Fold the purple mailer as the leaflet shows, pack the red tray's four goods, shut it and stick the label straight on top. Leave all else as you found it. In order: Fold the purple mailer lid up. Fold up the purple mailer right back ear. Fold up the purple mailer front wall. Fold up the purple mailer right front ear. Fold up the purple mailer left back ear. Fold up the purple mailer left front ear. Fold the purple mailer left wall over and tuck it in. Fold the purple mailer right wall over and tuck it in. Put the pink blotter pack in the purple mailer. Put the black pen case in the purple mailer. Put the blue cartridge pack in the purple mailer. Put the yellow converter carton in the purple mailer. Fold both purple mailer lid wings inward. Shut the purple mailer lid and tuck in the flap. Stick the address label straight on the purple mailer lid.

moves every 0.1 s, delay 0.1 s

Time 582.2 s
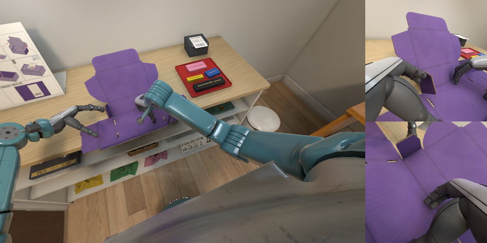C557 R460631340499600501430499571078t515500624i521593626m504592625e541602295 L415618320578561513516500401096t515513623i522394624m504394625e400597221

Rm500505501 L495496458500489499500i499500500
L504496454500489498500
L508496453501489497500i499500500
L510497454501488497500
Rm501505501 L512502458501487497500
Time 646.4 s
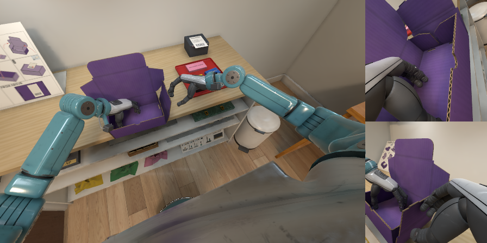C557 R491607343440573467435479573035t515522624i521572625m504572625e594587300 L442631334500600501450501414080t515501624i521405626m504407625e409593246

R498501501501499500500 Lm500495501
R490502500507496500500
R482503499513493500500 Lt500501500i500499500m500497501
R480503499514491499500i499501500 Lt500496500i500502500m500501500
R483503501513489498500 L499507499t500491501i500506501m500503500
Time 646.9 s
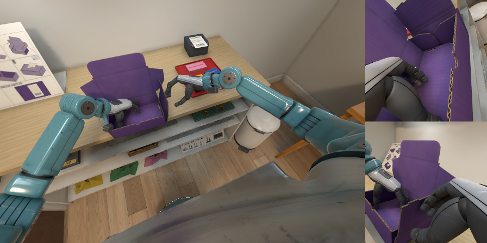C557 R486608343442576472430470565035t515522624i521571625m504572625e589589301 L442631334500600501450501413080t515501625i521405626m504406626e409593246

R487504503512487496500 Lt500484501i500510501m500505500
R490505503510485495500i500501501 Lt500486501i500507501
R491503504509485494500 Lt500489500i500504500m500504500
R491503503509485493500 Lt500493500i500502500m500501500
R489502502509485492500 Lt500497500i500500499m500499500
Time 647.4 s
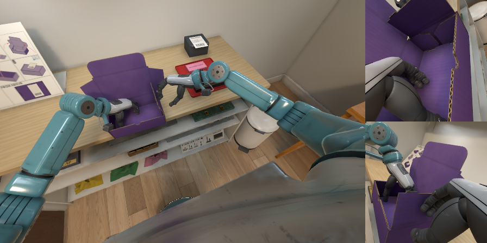C557 R481610344455586475414466538034t515522624i521570626m504572625e580587308 L442631334500600500450500413069t515494625i521411626m504410625e409592246

R489503502508485492500i501503500 Lt500500499i500499500m500498500
R491505503508485492500 Lt500502500i500498500m500497500
R493507504508486492500i501505500 Lt500503500i500497500
R494509505509486492500 Lt500504500m500497500
R495510505509486492500i500504501 Li500497499
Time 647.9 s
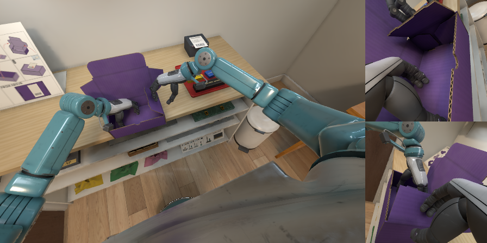C557 R477612346474594479404475508035t515522624i522571625m504572625e569583316 L442631334500600500450500413071t515494625i521409626m504408625e409592247

R495510504510486492500 Lt500504499
R495510504510486493500 Lt500505499m500498500
R494511503510486493500i499501500
R494511502510487493500i499500500m500501501 Li500499500
R494513501508490494500i499499500m500503502
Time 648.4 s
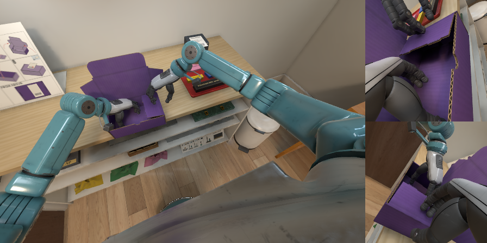C557 R475616348489599493403488478035t515522624i521574626m504569624e560579320 L442631334500600501450500413075t515497624i521407625m504408625e409593246

R493514500504494496500i500498500
R493515498m500504502
R495516498t500502501i500497500
R497516500500502498500t500503500i500496499m500499500
R500516502501504497500t500506499i500495499m500497499 Lm500498501
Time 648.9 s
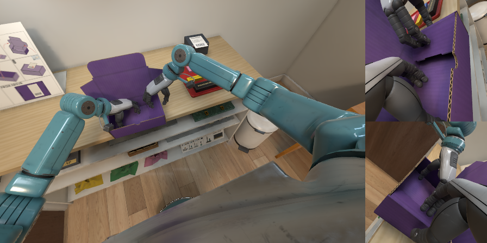C557 R472621347493600498405493470035t515522624i521572626m504573625e555580319 L442631334500600501450501413077t515499624i521406625m504407625e409593246

R501514502501503497500
R502512502500501497500t500505499i500496500m500497500
R502510502501499496500
R502509502501499496500m500498500 Lt500501500
Rt500502500i500497499m500498500
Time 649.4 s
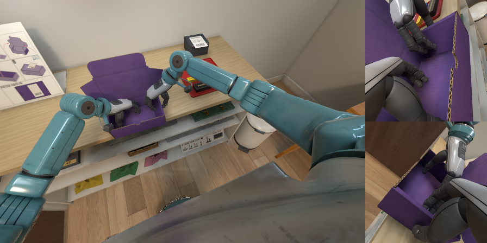C557 R472627348499600500404499471025t516529623i521567625m504569625e554580319 L442631334500600501450501413077t515499624i521406625m504408625e409593246

R501503501500500499500t500503500i500496499m500497500
Rt500504500i500495499
Rt500505499i500495499m500497499
Rt500506499i500493499m500496499
R502502502499501502500t500507498i500492498m500495499
R503502502498501507500t501508498
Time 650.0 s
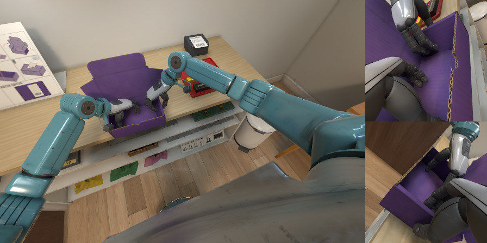C557 R472627348500600500405500470021t515531624i521566625m504567625e554580319 L442631334500600501450501413077t515499624i521406625m504408625e409593246

R504502503497500510500t501509497i499492498m500495499
R504501503496500511500t501510497i499491498m500495499
R504501503496500511500t501510497i499490497m500494498
R504500502497501512500t501511497i500489497
R504500503497501512500t501511497i500487496m501492497
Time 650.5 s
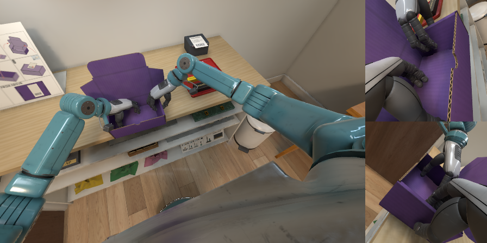C557 R473627348482598494406481470018t516533623i521566625m504567626e558584316 L442631334500600501450501413077t515499624i521406625m504408625e409593246

R504499503496500512500t501512497
R503499503497500509500i499486496m501491497
Rt501513496i499485496
R501499502500501502500
Rt501514495i499484494m500490496
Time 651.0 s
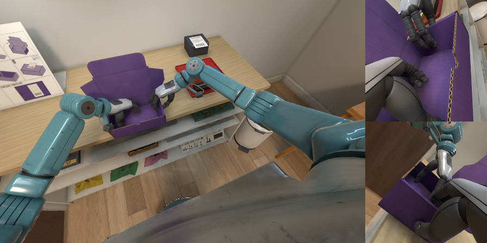C557 R473627348468594490410467472017t516534623i522565626m505566626e560587314 L442631334500600501450501413077t515499624i521406625m504408625e409593246

Rt501516495i498483494
R501500502499501501500
R502499502498501503500t501518494i499483494e503499500
R502499502498500505500t502518493i499482493m500490495
R502499502498500506500t502519492i499481493m500489495
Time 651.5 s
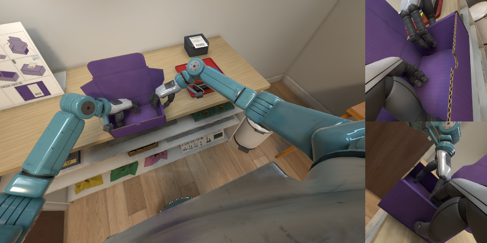C557 R474627348466593489411464472015t516535623i521564626m504566626e560587314 L442631334500600501450501413077t515499624i521406625m504407625e409593246

R501499502499501505500t502520492i499480493m500488496
hold
R500498501
Rt502521492
hold
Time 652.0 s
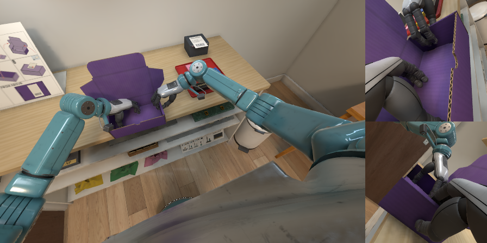C557 R474627348461591488413459473005t516537622i522557624m504559624e561588313 L442631334500600501450501413077t515499624i521406625m504408625e409593246

R499499500501499497500t502522491i498486494m500493497
R497499500503499490500 L499506499
R495499501505500484500 L498506500
R495499501506500483500
R495500503506500484500 L498506502
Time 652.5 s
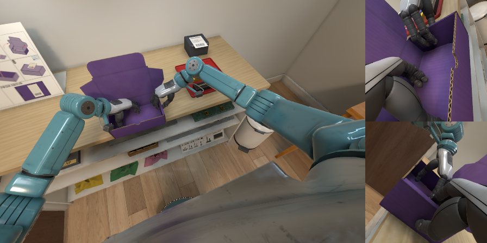C557 R473627349477597493407476471005t515538623i520557624m504558624e558584316 L441631335500600501450501413077t516499624i521406625m504408625e409593246

R495500506505500487500 L497506505499499500500
R494501512503499491500 L495505510
R493501518501498496500t503524490i500486495m501493498 L493505515499498500500
R492501521500498499500 L492505519499498500500
R493501521500498500500 L492505520499498500500
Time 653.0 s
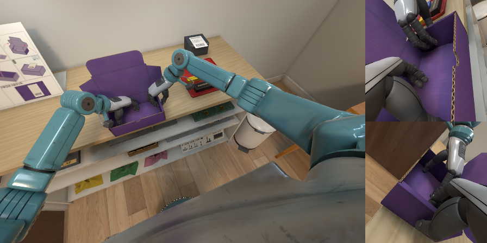C557 R471627355493600499406493468004t515537623i519556624m504558624e548577320 L440631340501600501452501412078t516500624i521406625m505409625e411590251

R494501516 L494498515499498501500
R497501509 L497485506
L500468501
L500456499i500501500m500501500
L499453500t500495500i500505500m500505500
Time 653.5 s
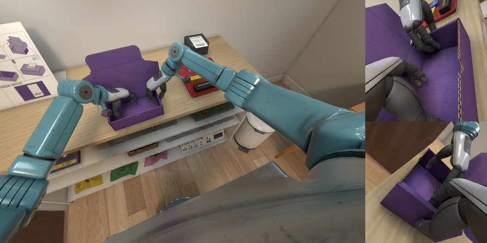C557 R469627360493600499406493466004t515537623i519556624m505557624e542574321 L438622344500600500454500411080t515500624i521406625m504406626e410585255

L499456500
L508466495501498497500t500494500i500505500m500505500
L522480485502493492500t500494500i500505500m500505500
L533491478503490488500t500494500i500510500m500509500
L538496474503488487500t500495500i500505500m500505500
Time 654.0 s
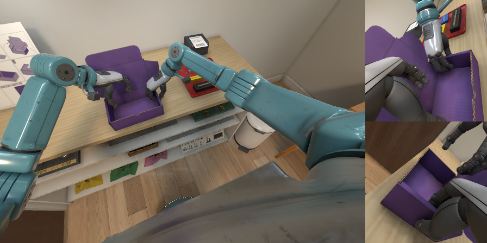C557 R469627360493600499406493466004t515537623i519556624m505557624e542574321 L444604340507600503460505408065t515493624i521413625m504413626e409586254

L539501479506489486500t500491500i500508500m500508500
L538509489510493487500t500488500m500510500
L537515498512496488500t500489500i500510500m500512500
L535519503513497489500t500490500i500512500m500512500e519523478
L529521506511498492500t500492500m500506500e511514485
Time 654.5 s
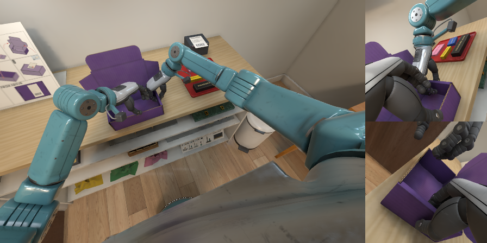C557 R469627360493600499406493466004t515537623i519556624m505557624e542574321 L465608335528594521477528407039t515480624i521425625m504427626e418600241

L520523509t500498500i500505500m500504500e505505495
L510518508502500499500t500498500i500502500
L504509504i500502500m500502500
Lt500493499i500506499m500504499
Lt500501500i500501500m500501500
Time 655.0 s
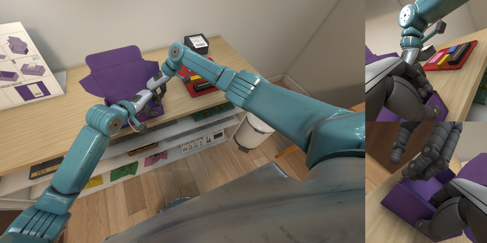C557 R469627360493600499406493466004t515537623i519556624m505558624e542574321 L473616338533590529480536409026t515475624i521434625m504433626e420602240

Lt500499500i500499500m500499500
hold
L499500502
L498502507500498500500
Rt504525489i501486494m500494498 L496504511500497500500
L496507509
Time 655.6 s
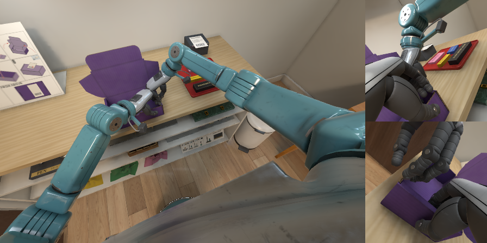C557 R469627360493600499406493467004t515537623i519556624m505558624e542574321 L472616340532590529481536409024t515473624i521434625m504433626e421602241

L497509504
L497512501
Ri498487495 L497516499
L497516499i500498501
hold
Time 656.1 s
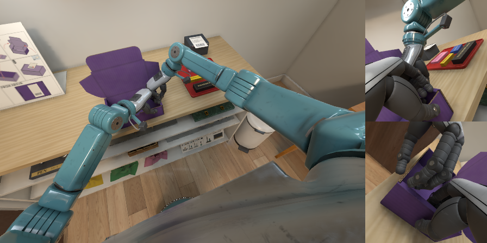C557 R469627360493600499406493467004t515538623i522556625m505558625e542574321 L471618342533589531482539409024t515473624i522434625m504433626e421602241

Li499499501
hold
Rt503518492i499489495m500494497 Li498499501
Rt501506498i500496499m500498499 L499512500
Rt500499500i500501500m500501500 L499511500
Rt500499500 L499510500i498500501
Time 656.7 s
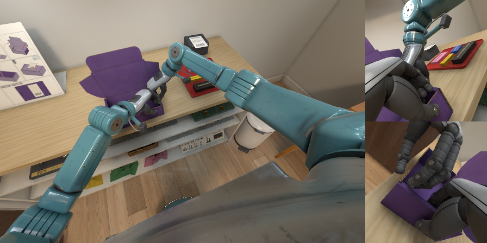C557 R469627360493600499406493467006t515537623i521557625m504559625e542574321 L471618342533589532482539410025t515473624i521433625m504433626e421602241

L499509501
Rt501500500i500501500m500501500 L499508501
R499498500t501497500i500504500m500504500 L499508500
R499485501500499498500t501491500i500510500m500508500 L499508500i499500500
R499470502500498496500t501489500i500508500
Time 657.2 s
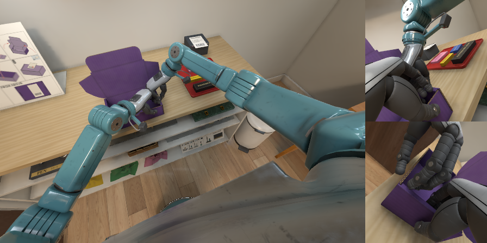C557 R469625360494600499406494466015t515533624i521562625m504563625e542573322 L471618341533589531482538409025t515473624i520433626m504433626e421602241

R499463503501498495500t500493500m500504500 L500508500
R499464502501499495500t500497501i500502500m500502500 L500505499
R499472501500499497500t500498501i500503500m500503500 L502492495e497497503
R502481501500501499500t500497500i500504500m500504500 L501477491497499501500t500503500i500498499m500497499e488492506
R511488500500507500500t500498500m500503500e521499504 L487470487496496504500t500504500i501497499m500496499e481489506
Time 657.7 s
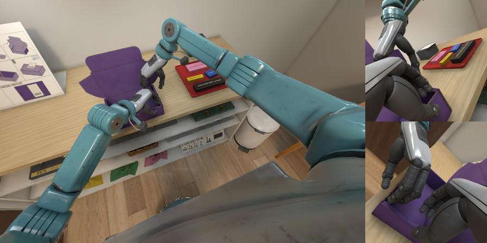C557 R469609360500600500406500465030t515524624i521569625m504570625e543566325 L472613339532590529483536408025t515473624i520433626m504433625e419600242

R522490499500513500500t500498500i500503500m500502500 L469475484493492507500t500502500i501498500m500498500
R528491499499517500500 L461478484491490508500t500506500i501494500m500494500
R528491499499518500500t500498500i500502500m500502500 L458479485491491509500t500503500i501497500m500497500
R528492500500518500500 L456485485491494508500m500498500
R527493502500517500500t500497500i500502500m500503500 L454490486492497507500t500498500i500502500m500503500
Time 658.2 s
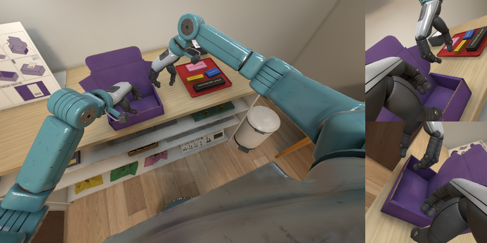C557 R483603360501600500400501493036t515522624i521572625m504573625e563569325 L451602330516597519492521402037t515479624i521427625m504427625e408594242

R528498509500517500500t500497500i500503500m500503500 L453494486492499506500t500495500m500501500
R528503517500518500500t500497500 L453495487493499506500t500498500m500501500
R528507521500518500500t500496500i500504500m500504500 L453496487493500506500
R528507521500517500500i500502500m500502500 L456496488493500505500t501492498i500506499m500504499
R528506521500517500500t500495500i500505500m500504500 L472497492495500503500t500499500i500502500m500501500
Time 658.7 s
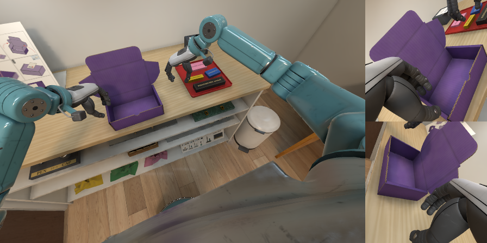C557 R497605369500600500403500525045t515517624i521577625m504577625e576569322 L427599322505600507492507401030t515475624i521430625m504429625e395586237

R528506521500517500500t500497500i500502500m500502500 Lt500498500i500502500
R528507521500517500500t500494500i500505500m500505500 Lt501490498i500507499m500503500
R528506522500518500500t500498500i500502500m500502500 L500501501t500501500i500500501m500499500
R528506522500518500500t500494500i500506500m500506500 Lt500493499i500505499m500503500
R526506520500516500500 Lt499506502i500496501m500501501
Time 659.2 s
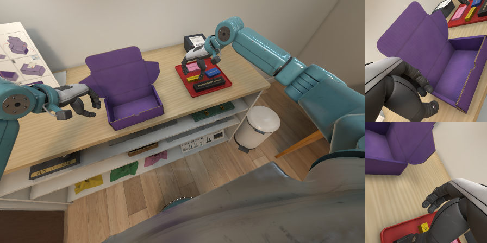C557 R512608380500600499416500555055t515512624i521582625m504582625e583569319 L424599322504600505492505400021t516469623i521435625m504431625e394585236

R517504512501510500500
hold
R500500500 Li500499500
Lt500501500
B500500501
B503497511
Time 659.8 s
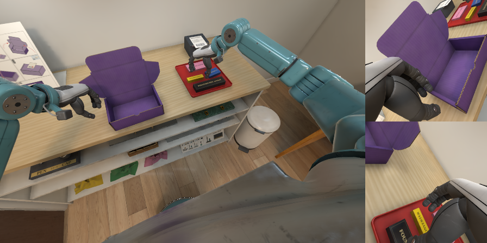C557 R516609383500600500421500562062t515508624i521585625m504585625e585569318 L424599322504600505492505400026t515473625i521433625m504433626e394585236

B507492528
B511489543
B513488547
B511490540
B506494523
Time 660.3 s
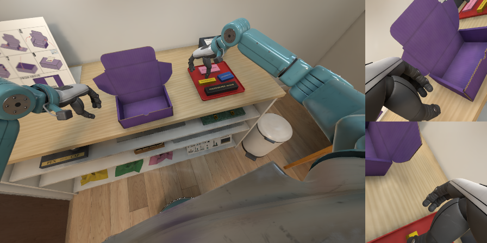C557 R516609383500600500421500562062t515508624i521585625m504585625e584569320 L424599322504600505492505400026t515474625i521433625m504433626e394585235

hold
hold
hold
hold
L500500500
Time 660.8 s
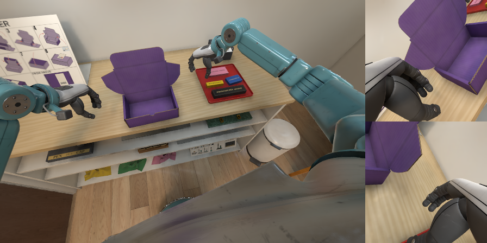C557 R516609383500600500421500562062t515508624i521585625m504585625e585569318 L424599322504600505492505400026t515474625i521433625m504433626e394585236

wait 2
R502500502500501500500 L497500499
R512503509500507500500 L481499496497500502500
R523505517500514500500 L467498493495500504500
R528506521500518500500 L475498494496500504500
R529506522500518500500 L491499497
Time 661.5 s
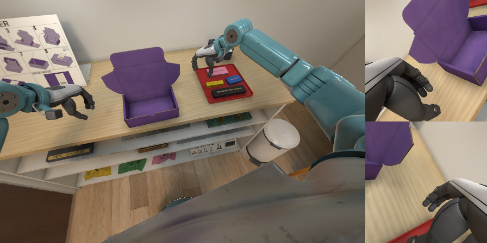C557 R523610388500600500431500572062t515508624i521585625m504585625e587569317 L415599319501600500492500400026t515474625i521433625m504433626e390582234

R529507522500518500500 L499500500
R528507521500518500500
R528506521500518500500
R528506521500518500500
R528506522500518500500
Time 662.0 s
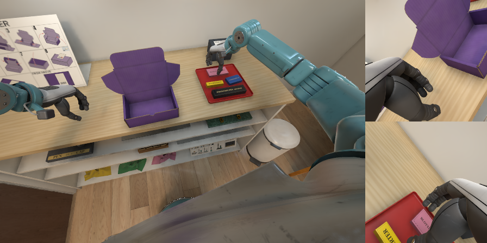C557 R538613400500600499458500591062t515508624i521585625m504585625e587569318 L414598319500600500492500400026t515474625i521433625m504433626e390582234

R526506520501516499500
R517503513501510499500
hold
hold
R499500499500500500500
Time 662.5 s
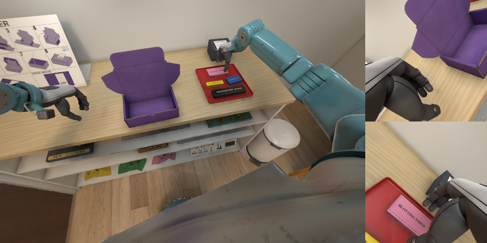C557 R547615407500600500476500597062t515508624i521585625m504585625e585569319 L414598319500600500492500400026t515474625i521433625m504433626e390582234

hold
R500502501
R498508507
R496515514
R495518518
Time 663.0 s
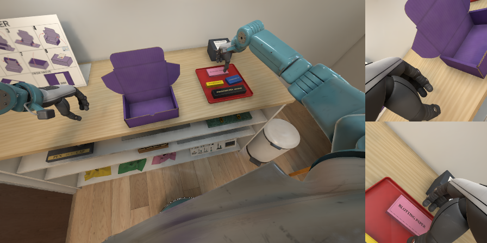C557 R546618409500600500476500597062t515508624i521585625m504585625e581569320 L414598319500600500492500400026t515474625i521433625m504433626e390582235

R496518516
R497517510
R499517503
R500517500
R501516500
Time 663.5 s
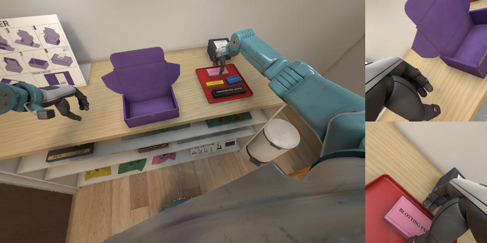C557 R544627414500600500476500597062t515508624i521585625m504585625e571570323 L414598319500600500492500400026t515474625i521433625m504433626e390582234

R501509500
R500504500
hold
Rt501504500i500497500m500498500
Rt501507500i500494500m500496500
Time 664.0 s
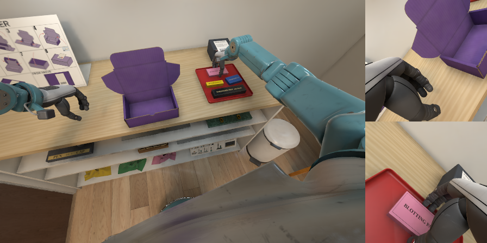C557 R545630415500600501476499597060t515509624i521584625m504583625e570570323 L414598319500600500492500400026t515474625i521433625m504433626e390582235

Rm500496500
Rt500505500i500495500m500496501
Rt500501500i500499500m500500501
Rt500505500i500497500m500499500
Rt500510499i500495499m500498499
Rt501512499i500494499
Ri499493500m500496500
Rm500496500
hold
Ri500493499m500496499
hold
R500498500
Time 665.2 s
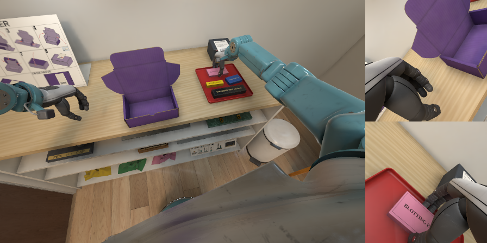C557 R545630414500600500476500597051t515513624i521579625m504580625e570570323 L414598319500600500492500400026t515474625i521433625m504433626e390582234

R500486500
R499472498
R495466487
R490468473e535498489
R486476462
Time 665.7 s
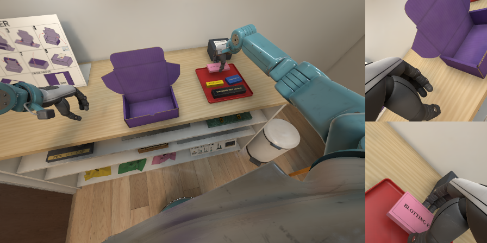C557 R542618409500600500476500597051t515513624i521579625m504580625e580569320 L414598319500600500492500400026t515474625i521433625m504433626e390582234

R483484457
R481490454499499500500
R480494452
R480495451499499501500
R480495450
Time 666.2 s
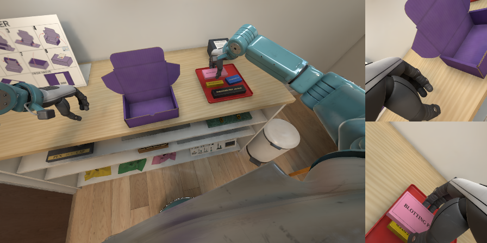C557 R533612384500600500475500597051t515513624i521579625m504580625e594571312 L414599319500600500492500400026t515474625i521433625m504433626e390582234

R480495450499499500500
R479496452
R473497459499499500500
R465498468t500511499e483510507
R457499478e470513513
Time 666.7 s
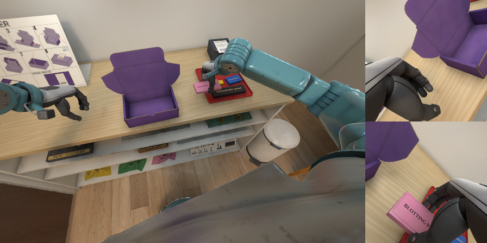C557 R520610361500600500474500596051t515513624i521579625m504580625e594574311 L414598319500600500492500400026t515474625i521433625m504433626e390582235

R451500485500499500500e459515515
R448500488e453515513
R448500489e451512511
R448500489e451509509
R448501488e451506507
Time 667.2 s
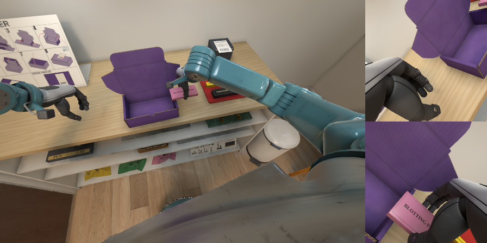C557 R493610354500600500473500596051t515513624i521579625m504580625e570581317 L414598319500600500492500400026t515474625i521433625m504433626e390582235

R448501488
R448500488
R449500489
R452500489500499500500
R470500493
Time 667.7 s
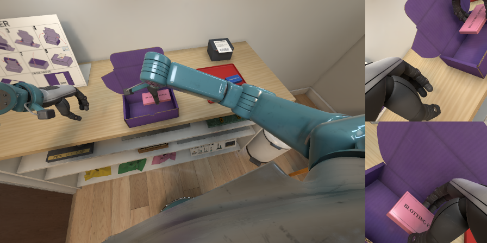C557 R466610348501600500472500596051t515513624i521579625m504580625e543581317 L414599319500600500492500400026t515474625i521433625m504433626e390582234

hold
R500500500
hold
R500502500
R500515501
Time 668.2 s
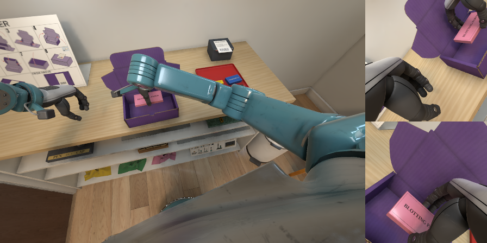C557 R463610347500600500472500596051t515513624i521579625m504580625e541581316 L414599319500600500492500400026t515474625i521433625m504433626e390582234

R500530502500499500500e506509495
R500538502e506511494
R500536501e505511493
R500526500
R500516500
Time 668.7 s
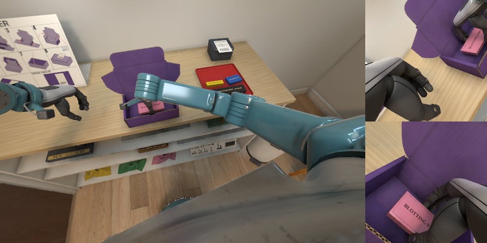C557 R463626347500600500471500596051t515513624i521579625m504580625e543586313 L414598319500600500492500400026t515474625i521433625m504433626e390582234

R500511500
R501510500t500508499i500495499m500497499
R500506500t500503500i500498500m500499500
R500502500t500499500i500501500m500501500
Rt500499500
